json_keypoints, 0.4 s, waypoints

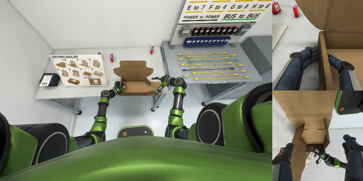R 492 -198 884, 6 66 -75, -100 3 -4, 126, tips 0 -76 145, 12 75 146, -12 75 146. L 586 100 812, 83 -17 -52, -20 -98 1, 4, tips 0 17 143, 12 -4 146, -12 -3 147. Base. Camera 93 -6 1678, 42 -4 -91, -8 -100 0
{"right": {"points": [485.8, -276.3, 974.1, 565.4, -200.1, 887.0, 419.5, -195.3, 880.4], "thumb": [0.0, -75.9, 145.2], "index": [11.5, 75.4, 146.2], "middle": [-11.5, 75.3, 146.2]}, "left": {"points": [485.6, 121.5, 874.8, 583.4, 88.9, 812.3, 588.1, 112.0, 812.0], "thumb": [0.0, 17.0, 142.9], "index": [11.5, -4.4, 145.9], "middle": [-11.5, -2.9, 146.6]}, "base": [0.0, 0.0, 0.000]}

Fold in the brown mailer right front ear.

{"right": {"points": [505.3, -292.2, 959.0, 579.0, -214.9, 867.7, 433.1, -220.4, 862.2], "thumb": [0.0, -76.5, 145.1], "index": [11.5, 75.3, 146.3], "middle": [-11.5, 75.2, 146.3]}, "left": {"points": [483.8, 122.7, 871.1, 583.1, 91.2, 810.6, 587.2, 110.8, 810.4], "thumb": [0.0, -5.0, 132.3], "index": [11.5, 15.5, 135.0], "middle": [-11.5, 17.0, 136.5]}, "base": [0.1, -0.2, 0.000]}
